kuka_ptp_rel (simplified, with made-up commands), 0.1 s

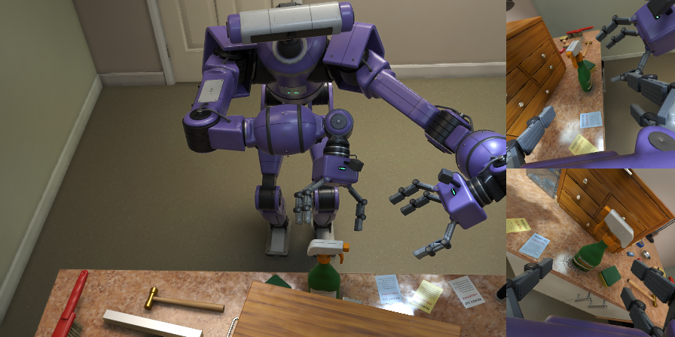R joints 134 37 -74 100 -137 99 66, 721 108 143, 83 -9 -56, 15 -92 36, 128. L joints 103 65 -13 50 -73 103 -63, 758 271 180, 15 -82 -56, -98 -17 0, 128. Torso joints 231. Camera 1566 82 1195, -70 -11 -71, -8 99 -9

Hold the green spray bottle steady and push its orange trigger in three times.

END
